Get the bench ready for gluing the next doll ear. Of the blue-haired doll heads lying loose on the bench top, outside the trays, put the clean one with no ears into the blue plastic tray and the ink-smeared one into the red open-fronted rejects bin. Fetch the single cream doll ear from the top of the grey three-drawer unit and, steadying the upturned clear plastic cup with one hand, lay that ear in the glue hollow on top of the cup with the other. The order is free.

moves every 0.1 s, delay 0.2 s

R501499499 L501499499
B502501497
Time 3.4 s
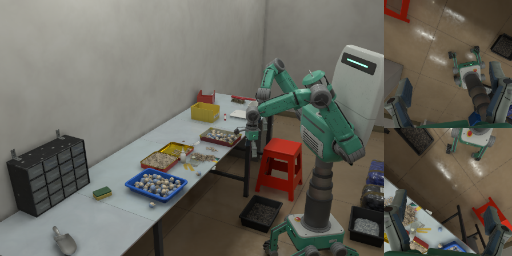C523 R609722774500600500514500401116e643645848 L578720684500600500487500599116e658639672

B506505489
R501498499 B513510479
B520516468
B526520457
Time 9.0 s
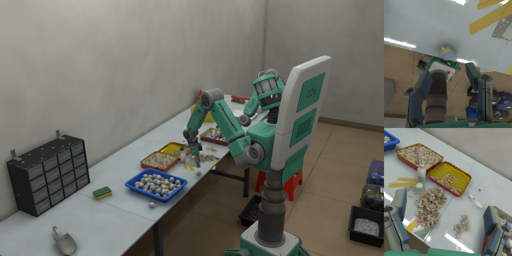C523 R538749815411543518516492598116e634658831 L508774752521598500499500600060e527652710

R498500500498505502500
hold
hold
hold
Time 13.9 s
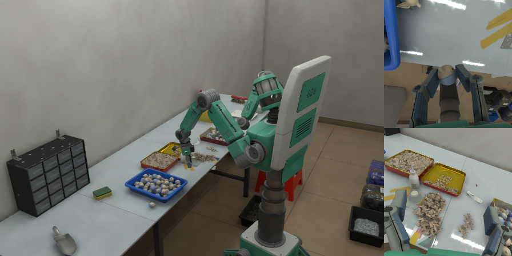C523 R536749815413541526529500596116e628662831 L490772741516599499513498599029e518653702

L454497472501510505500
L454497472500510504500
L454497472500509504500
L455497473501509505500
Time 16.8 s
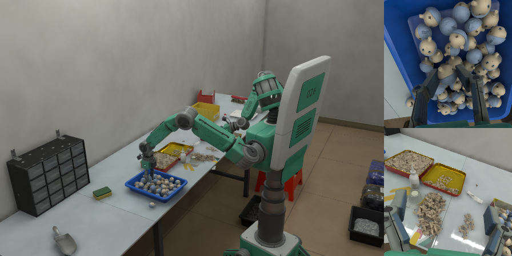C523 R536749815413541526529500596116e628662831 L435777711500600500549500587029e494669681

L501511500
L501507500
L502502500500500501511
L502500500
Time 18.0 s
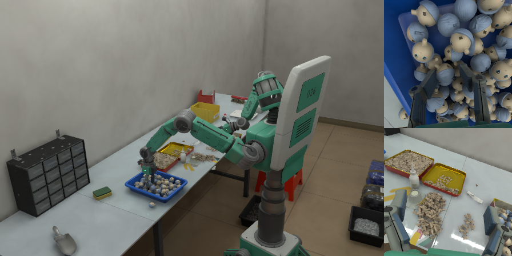C523 R536749815413541526529500596116e628662831 L435785711499600500549500587040e492673682

L502471496500497500520
L504474491500493500500
L504481485500489500500
L504489480500485500500
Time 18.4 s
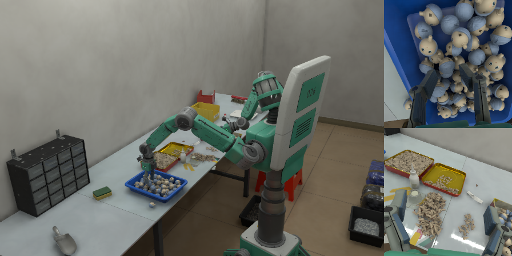C523 R536749815413541526529500596116e628662831 L435777710499600500548500588041e494668680

L505496477500482500500
L505499476500481500500
L505499476500481500500
L505499476500481499500
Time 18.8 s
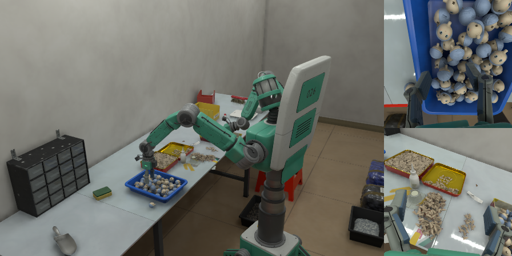C523 R536749815413541526529500596116e628662831 L436773702499600501529500596061e497663677

L505499476500481500500
L505499476499481500500
L506498476499481500500
L506498476500482500500
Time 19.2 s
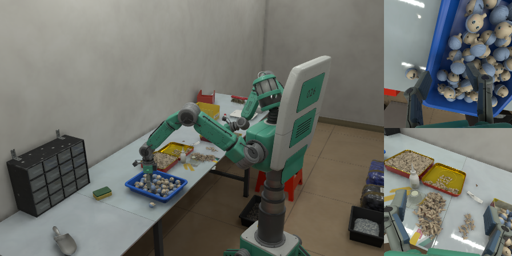C523 R536749815413541526529500596116e628662831 L437773691500600501497499600061e498660674

L505499475500482500500e499499490
L505499475500481500500
L505499476500481500500
L505499476500481500500
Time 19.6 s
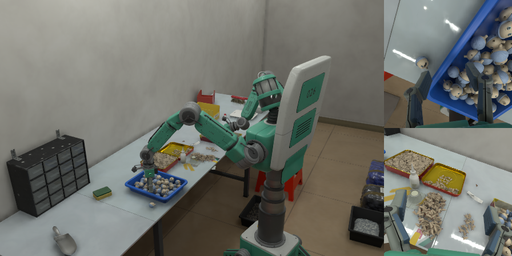C523 R536749815413541526529500596116e628662831 L439774680500600500470499595061e498658670

L505499477500482500500
L505499479500483500500
L504499483499486500500
L503498488499491500500
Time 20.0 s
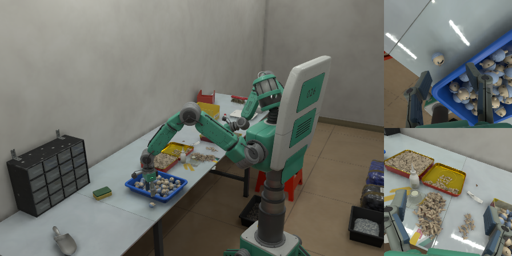C523 R536749815413541526529500596116e628662831 L440774670500600501445499584061e499657667

L502498493500495500500
L502498497
hold
hold
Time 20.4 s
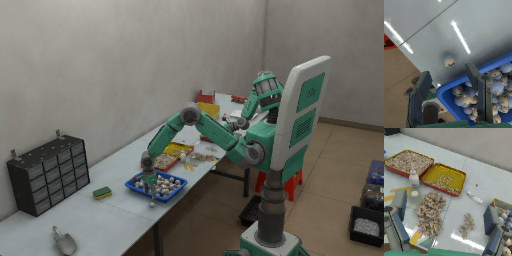C523 R536749815413541526529500596116e628662831 L441774666500600500436500577061e499657667

hold
hold
R504499495500498496500 L502503500
R508499488501496492500e498483484 L502509500
R513499477500493486500e500473474 L502517501499500500500
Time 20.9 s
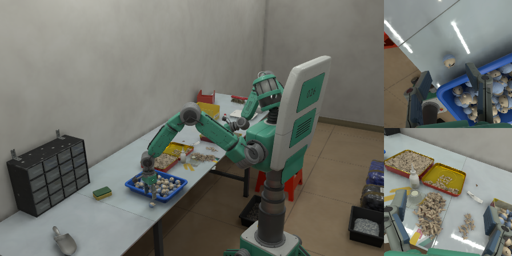C523 R536750815413541526529500596116e628662831 L441774666500600501435499576061e499657666

R516500469500488482500e503469470 L502523501
R517500466498484482500e508474475 L503526502
R517501468496482485500e510482484 L502525502
R514500475496484490500e509491494 L502520501
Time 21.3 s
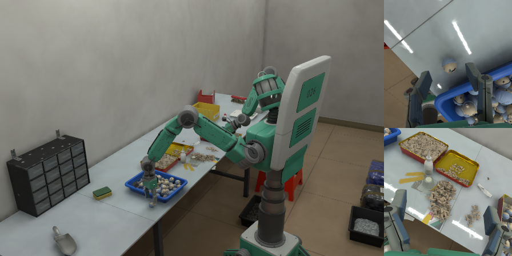C523 R541750804421559515514495599116e629652822 L441783666500600500435500576061e496661668

R510499485497489494500e506498502 L502514501
R505499493498494497500e502501504 L502508500500499500500
Re499502502 L501504500500499500465
L501501500
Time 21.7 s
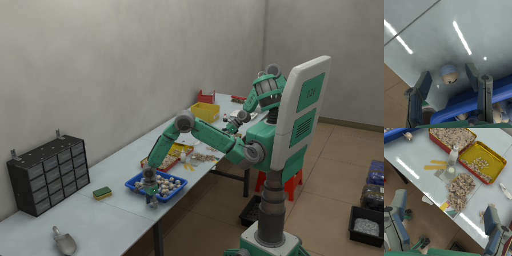C523 R545750795428569497495500600116e633647818 L442792667500600500435500576061e492667668

hold
hold
hold
hold
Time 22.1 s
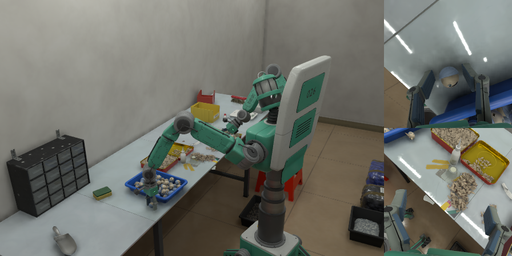C523 R545751795428570495494500600116e634647818 L442793667500600500435500576038e491669668

hold
L501498500500500500495
L501497500
L501494500
L501489500
L502479500
L502470501
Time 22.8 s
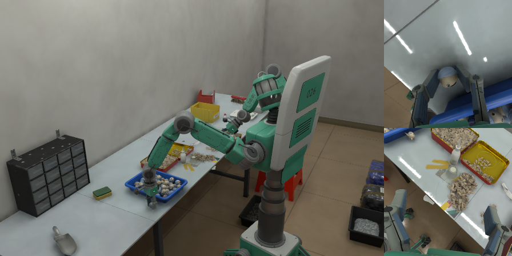C523 R545751795428570495494500600116e634647818 L441792667500600500435500576029e491668668

L503462503499501501500
L505458506499502501500
L511460513498503502500
L517465521497505503500
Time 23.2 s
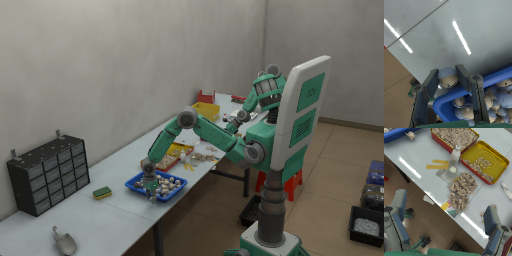C523 R545751795428570495494500600116e634647818 L442779667499600499435500576029e499658669

L523472530496507504500
L527477537496508505500
L529480539496509506500
L529480539495509506500
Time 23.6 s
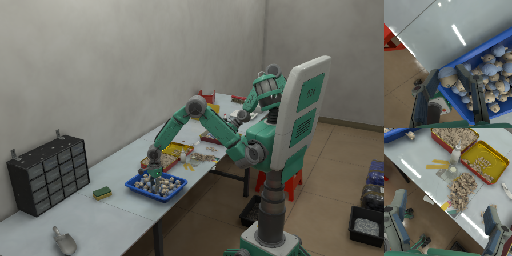C523 R545751795428570496494500600116e633647818 L448767675495600496441500581029e508649676

L530480540495509506500
L530481540495509506500
L529480539496509506500
L529481538496509506500
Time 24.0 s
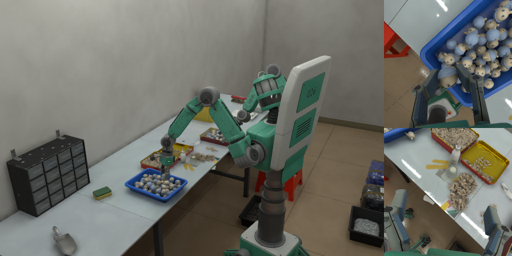C523 R545751795428570495494500600116e633647818 L462758694483598490453501588029e530641695

L527482536496508505500
L524484532496507504500
L518488523498505503500
L512492514499504502500e514499504
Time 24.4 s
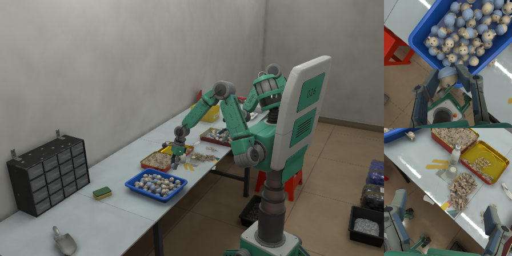C523 R545751795428570495494500600116e633647818 L473752707474596487463503593029e545639703

L505495506e503499498
Le498500499
L500499499500500500500
hold
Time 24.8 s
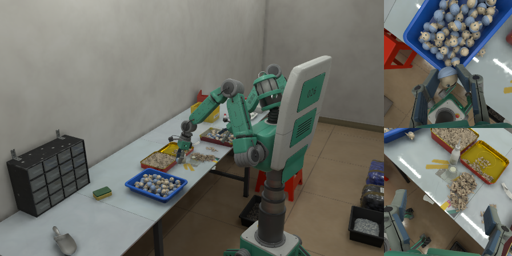C523 R545751795428570495494500600116e633647818 L479749715470594486469504595029e554638706

hold
hold
L500499499
L499499498
hold
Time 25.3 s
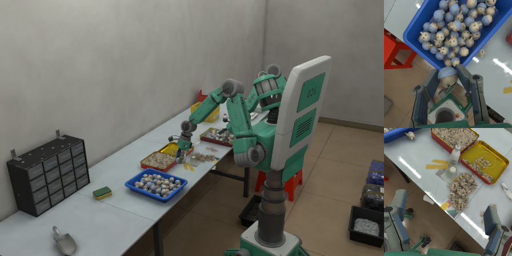C523 R545751795428570495494500600116e633647818 L478749715470594486469504595029e554638706

hold
hold
B500499498
B500498493
B501495486
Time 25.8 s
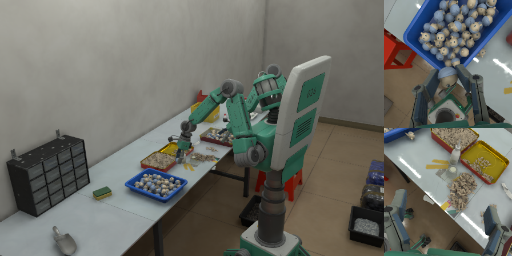C523 R545751795428570495494500600116e633647818 L478749714470594486469504595029e554639706

B502492478
B503489470
B503487463
B503485456
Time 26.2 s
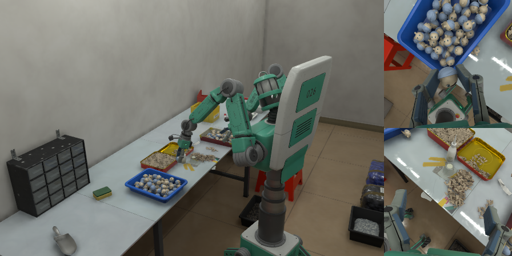C523 R549750799428570498498500600116e638647819 L479749721470594487472504596029e554638710

B504483449
L502498500 B504481443
B504479437
B504477432
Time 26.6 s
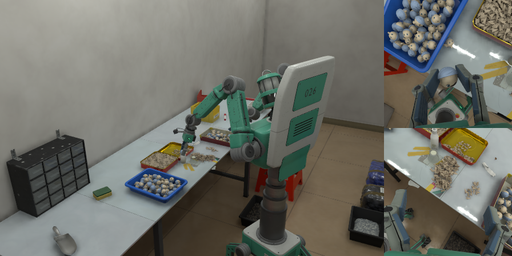C523 R565751813429570507510500599116e656647822 L485749745468594491484504599029e559639724

B505476428
B505475424
B505473421
B505472418
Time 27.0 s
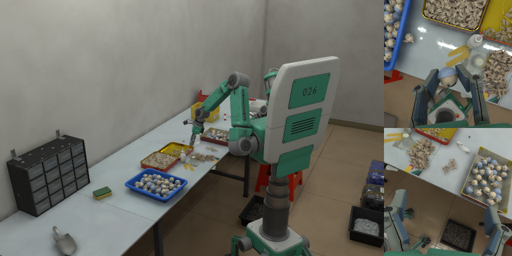C523 R595751832432570523532500595116e690647820 L502749783467594498507504600029e572639750

B505471416
B505471414
B505471413
B505471414
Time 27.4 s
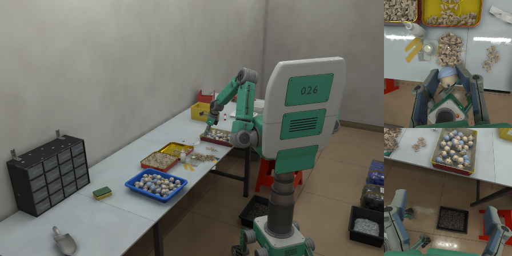C523 R627751844438570537551500586116e714647813 L526749815467594505528505596029e585639766

L500498498501500500500 B505471415
B505472417
B505473419
B505473422
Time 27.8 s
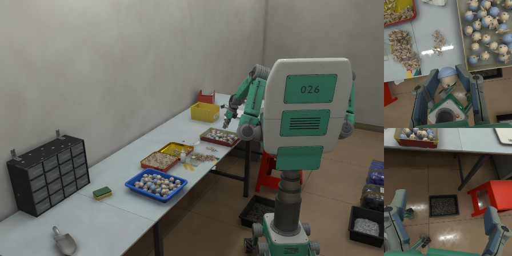C523 R668751848450570551571500570116e744647797 L563749846470594513551504586029e607639783

L500499499 B505475426
B505477431
B504478435
R498498499 B504480440
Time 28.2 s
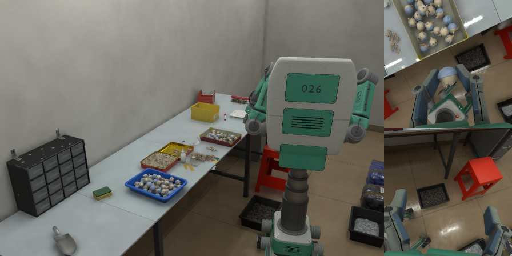C523 R706751843462570561585500552116e767647776 L603749865473594520569504572029e631638794

B504482446
B503484454
B503486461
B502489467
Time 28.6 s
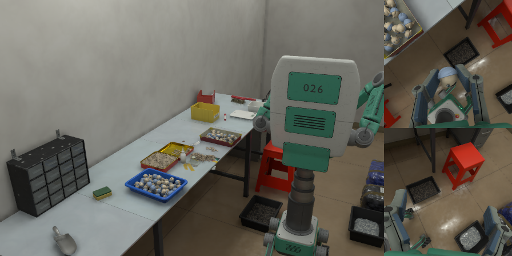C523 R733751833474569567593500536116e781647756 L636749873477594525581504558029e651639799

B502492474
B501495482
B501497490
hold
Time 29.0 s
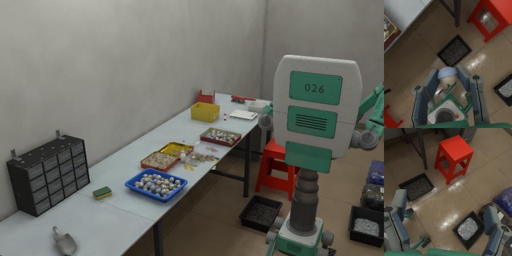C523 R748751825481569569597500526116e788647743 L656749875480594527587504549029e663638799

hold
hold
hold
hold
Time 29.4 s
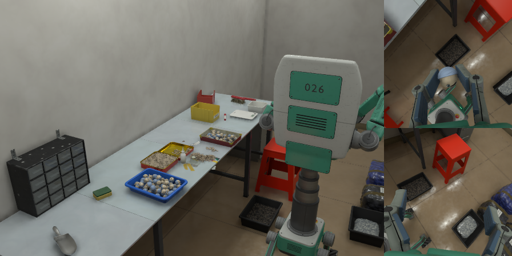C523 R750751824482570570597500524116e788647742 L658749875481594527587504548029e664638800

hold
B505500500
B514500500
B524500501
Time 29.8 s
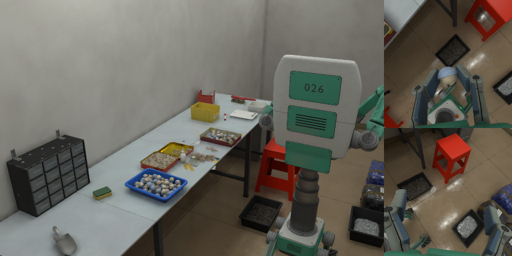C523 R750750824482570570597500524116e788647742 L658749875481594527587504548029e664638799

B535500501
B544501502
B553501502
B559501502
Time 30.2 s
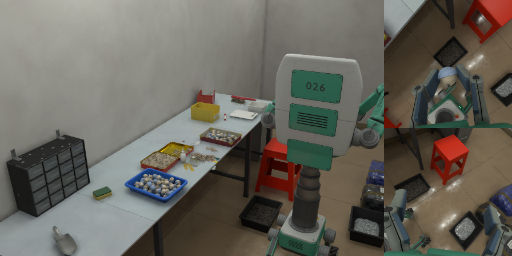C523 R755750834482570570597500525116e793647750 L664749885481594527587504549029e668639807

B565500502
B567500502
B569500502
B569501502
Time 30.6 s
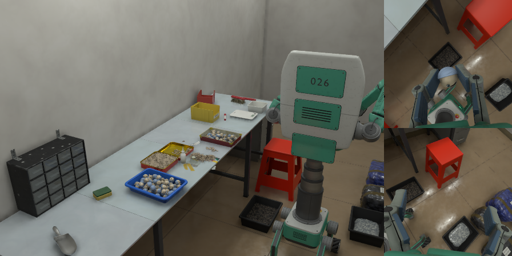C523 R769751860482570569597500525116e809647778 L677749910481594527587504549029e684639834

B568501503
B565501503
B560500502
B552500501
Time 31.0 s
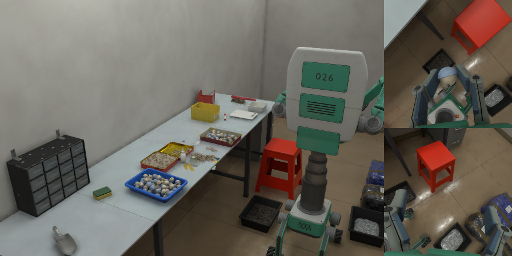C523 R781751882481570569597500526116e820647797 L689749932480594527587504550029e694638853

B544500501
B535500501
B526500501
B515500501
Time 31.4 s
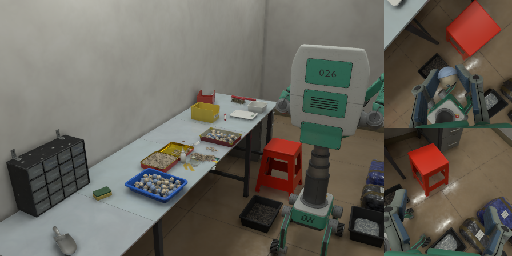C523 R792751902481570569596500526116e833647821 L700749952480594527586504550029e707638876

hold
B503500500
B507500500
B512500500
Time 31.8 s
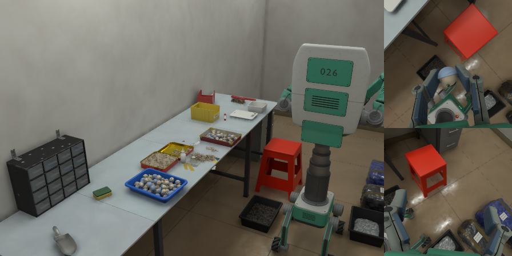C523 R794751906481570569596500527116e835647824 L702749955480594527586504550029e709638879

B517500500
B521500500
B526500500
B530500499
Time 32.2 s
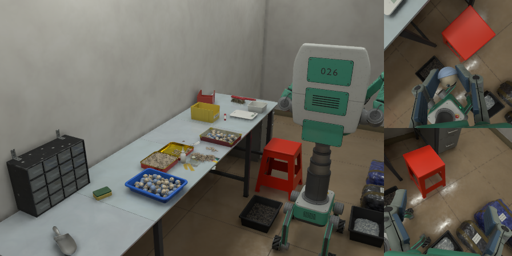C523 R797751911481570569596500527116e837647828 L704749960480594527586504550029e711639883

B535500499
B539500500
B542500500
B546500500
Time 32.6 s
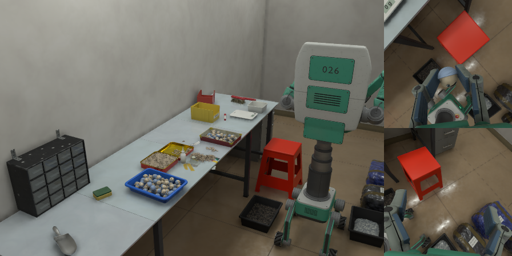C523 R804750922481570569596500526116e843647839 L711749971480594527586504550029e717639894

B550500499
B553500499
B556500500
B560500500
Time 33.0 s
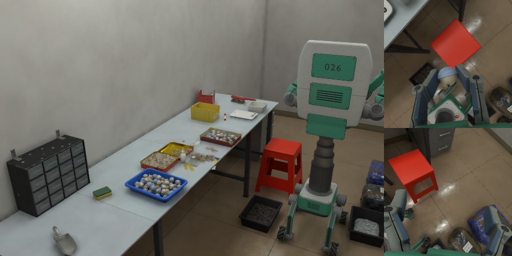C523 R814751939481570569596500526116e853647855 L721749989480594527586504550029e727638911

B563500500
B565500499
B567500499
B570500499
